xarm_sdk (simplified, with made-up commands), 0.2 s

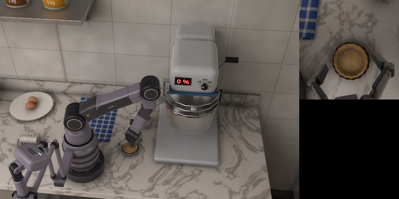R 212 127 946, -17 45 -88, 93 36 0, 89. Camera 441 -1153 2403, -8 74 -66, 99 10 0
arm.set_servo_cartesian([211.7, 127.5, 945.8, 179.8, -28.7, 111.0])
arm.set_gripper_position(825)

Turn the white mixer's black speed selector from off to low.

arm.set_servo_cartesian([222.3, 112.9, 981.8, 175.3, -35.6, 113.4])
